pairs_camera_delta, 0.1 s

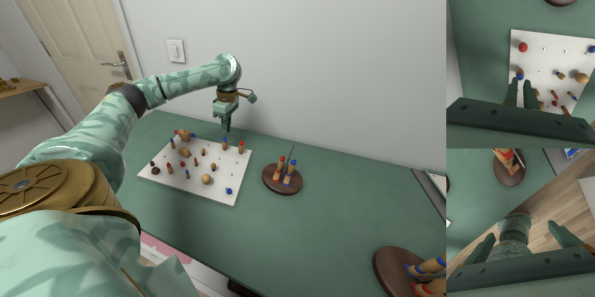R 285 167 81, 0 77 64, 67 48 -57, 110. L 11 -71 600, 0 77 63, -45 56 -69, 13. Base. Head 48 40. Camera 443, 0 -76 -64

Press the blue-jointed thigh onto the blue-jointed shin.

R: position x=+0 y=+0 z=+0 | L: position x=-6 y=+2 z=+9 rotation rx=+0.2 ry=-0.2 rz=+0.0 | base forward=+0 left=+0 turn_left=+0.0
